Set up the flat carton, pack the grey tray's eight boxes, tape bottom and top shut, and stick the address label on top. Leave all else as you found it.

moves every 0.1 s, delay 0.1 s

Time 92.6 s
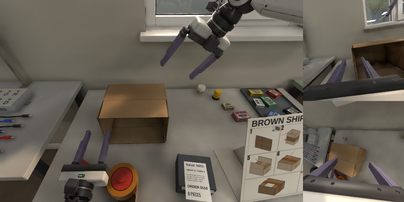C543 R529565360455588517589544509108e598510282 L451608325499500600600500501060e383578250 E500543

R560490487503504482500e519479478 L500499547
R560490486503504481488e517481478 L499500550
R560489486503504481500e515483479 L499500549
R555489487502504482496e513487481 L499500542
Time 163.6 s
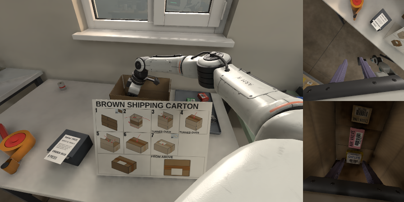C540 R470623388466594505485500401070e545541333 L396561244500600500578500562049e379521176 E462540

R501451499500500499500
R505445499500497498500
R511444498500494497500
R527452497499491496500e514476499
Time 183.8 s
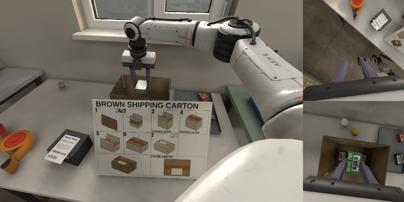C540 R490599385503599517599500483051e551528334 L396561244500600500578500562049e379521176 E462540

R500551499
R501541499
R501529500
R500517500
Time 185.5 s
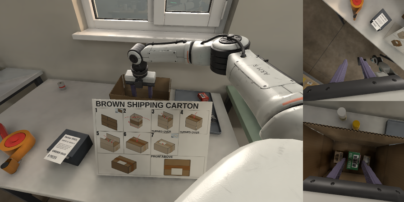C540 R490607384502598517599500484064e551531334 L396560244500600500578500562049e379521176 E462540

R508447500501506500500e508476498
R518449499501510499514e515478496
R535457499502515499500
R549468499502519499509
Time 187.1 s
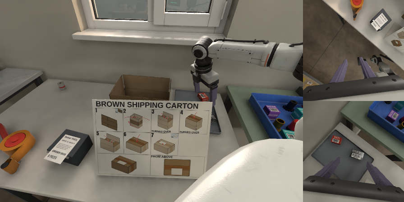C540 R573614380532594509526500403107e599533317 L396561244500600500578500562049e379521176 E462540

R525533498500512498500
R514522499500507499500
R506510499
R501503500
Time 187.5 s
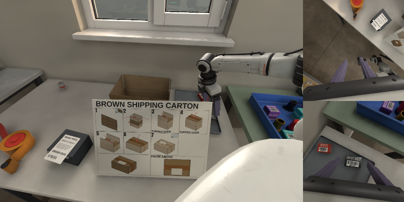C540 R579623379534594506517500401110e598535318 L396561244500600500578500562049e379521176 E462540

R500500500
hold
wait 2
R500506500
R500514500
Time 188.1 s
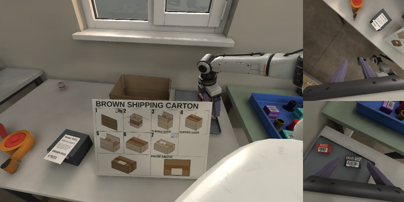C540 R579624379534594506517500401110e598536318 L396561244500600500578500562049e379521176 E462540

R500523500
R500528500e492502507
R500526500
R500520500
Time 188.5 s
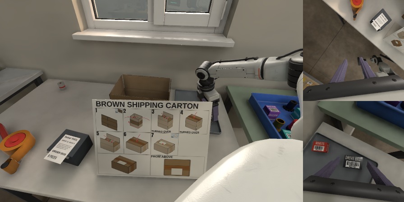C540 R579634379534594506517500401110e595537320 L396561244500600500578500562049e379521176 E462540

R500515500
R500509500500500500463
hold
hold
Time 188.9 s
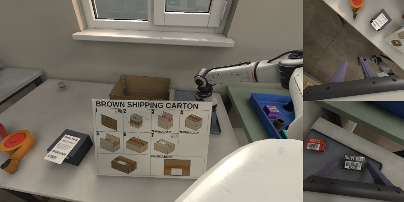C540 R579639379534594505517499401110e593538321 L396561244500600500578500562049e379521176 E462540

R500500500
hold
hold
R499499500
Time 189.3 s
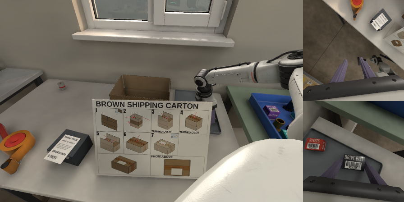C540 R579639379534594505517500401083e593538321 L396561244500600500578500562049e379521176 E462540

R498495500
R496489500
R491479500
R484469501500502500500
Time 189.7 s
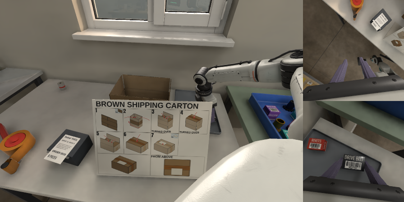C540 R576632379534594506517500401083e594537321 L396561244500600500578500562049e379521176 E462540

R478460501500504500500
R471454500500505500500
R466451500500506500500e484484509
R462451501500507500500
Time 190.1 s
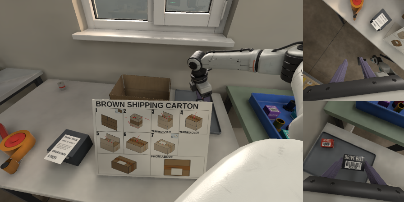C540 R563611379534594504509501400083e591532323 L396560244500600500578500562049e379520176 E462540

R459452501499507499500
R456455500499507499500
R454458501500507500500
R452461501500507500500
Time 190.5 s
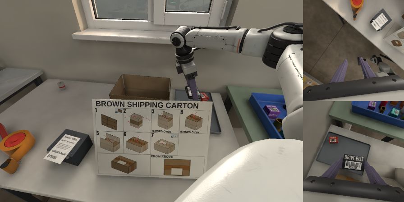C540 R543592380534594499498500400083e577525328 L396560244500600500578500562049e379521176 E462540

R449467502500507500500
R446476502500507500500
R445490501500506500500e445492505
R447500501501505500500
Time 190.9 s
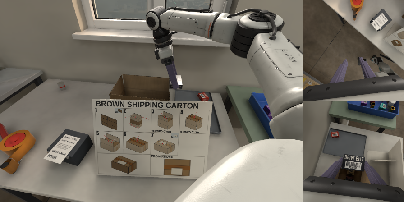C540 R522584380534594495488499401083e554520332 L396560244500600500578500562049e379521176 E462540

R460505501501504500500
R475506501501503500500
R489504501
hold
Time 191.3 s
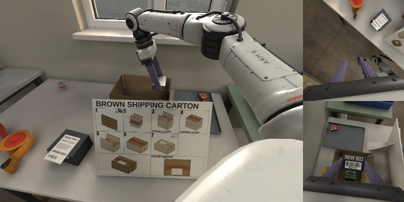C540 R510586381534594495484500401083e541522332 L396561244500600500578500562049e379521176 E462540

R500500500
hold
R500501500
R500509500
R500520500
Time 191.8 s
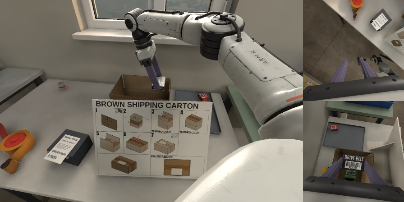C540 R510587381534594495484501401083e541523332 L396561244500600500578500562049e379521176 E462540

R500536500
R500549501
R501556501
R500556500500500501500e496524501
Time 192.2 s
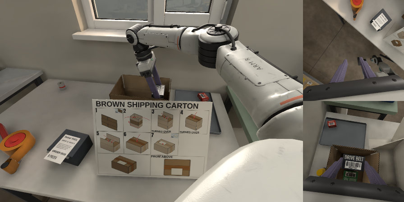C540 R510607381534594494484500401083e540533333 L396561244500600500578500562049e379521176 E462540

R500552500e493522499
R499547500
R499537500
R500526501
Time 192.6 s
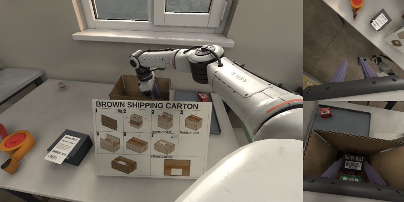C540 R510626381534594494484500401083e537543332 L396561244500600500578500562049e379521176 E462540

R500515500
R500508500500500500514
hold
R500501500
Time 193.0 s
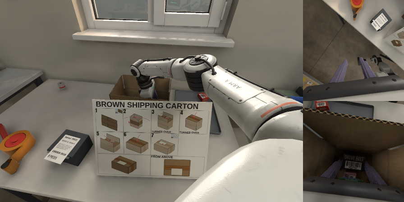C540 R510633381534594494484500401083e535546332 L396561244500600500578500562049e379521176 E462540

hold
hold
hold
R500499500
R500495500
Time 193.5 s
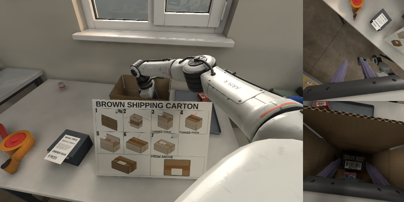C540 R510632381534594494484500401097e535546332 L396561244500600500578500562049e379521176 E462540

R500488500
R500478500
R500467500
R500456500e510474503
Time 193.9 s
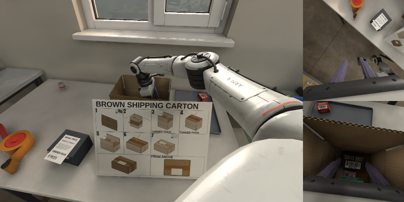C540 R510625381534594494484500401097e538541333 L396561244500600500578500562049e379521176 E462540

R500447500500502501496e510470502
R500441500501506504500e516469501
R503439502502511507490
R514443507502516511500
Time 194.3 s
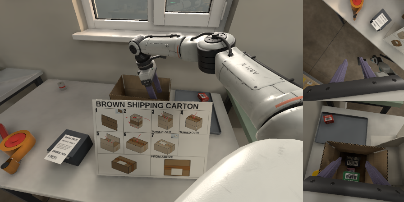C540 R510598381527596494475501403090e546527333 L396561244500600500578500562049e379521176 E462540

R525451514503519513492
R538466521505520513500
R547480526506520512494e546493493
R552497529507520512500
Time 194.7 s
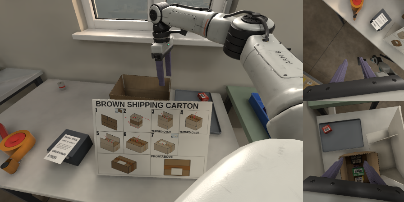C540 R523582388509600496451501413076e565521331 L396561244500600500578500562049e379521176 E462540

R552512531509520511494
R552524531509520510500
R551529530510520510500
R549533530512520509500
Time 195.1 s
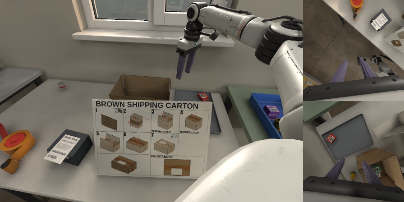C540 R546589402492599508427500432070e583528326 L396561244500600500578500562049e379521176 E462540

R548535529512520508500
R548537529513520508500
R546540528514519507500
R542542525513518505500e515511491
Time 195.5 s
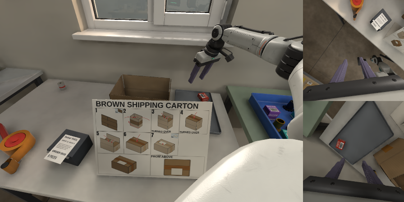C540 R567604414486594530410500457070e595536320 L396561244500600500578500562049e379521176 E462540

R537541522512517504500e507509495
R527532516509512502500
R517523510505507501500
R506512505503503500500
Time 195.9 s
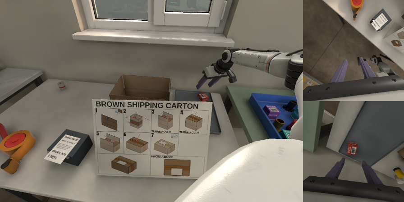C540 R582621423490588547402500479070e596540320 L396561244500600500578500562049e379521176 E462540

hold
R500500500500500500500
hold
hold
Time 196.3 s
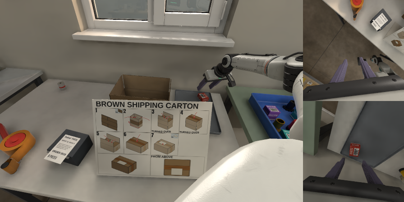C540 R583622423490587548402500480070e596540320 L396561244500600500578500562049e379521176 E462540

hold
hold
R499500499
R498501500
hold
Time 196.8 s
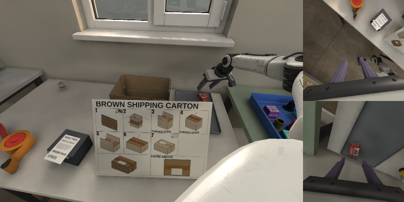C540 R582622423490587548402500479070e595540320 L396561244500600500578500562049e379521176 E462540

R500500500
hold
hold
R500505498
R501512497
